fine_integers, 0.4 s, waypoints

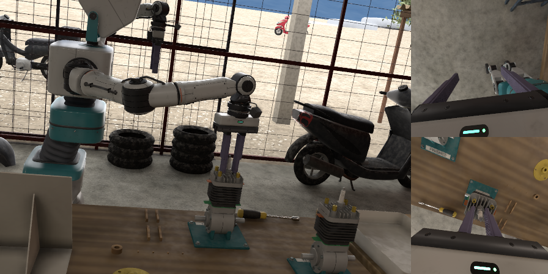R 522 -461 227, 0 0 -100, -98 -20 0, 28. L 324 299 416, 0 0 -100, 0 -100 0, 128. Base. Camera 165 -1718 638, 20 95 -24, 97 -18 14
52172,-46088,22745,24289,-19886,-68,2810,32387,29877,41636,31416,8,9,12800,0,0,0

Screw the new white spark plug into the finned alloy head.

52166,-46087,22745,29879,-9607,-42,0,32373,29902,41642,31415,9,6,12800,-6,-2,-2
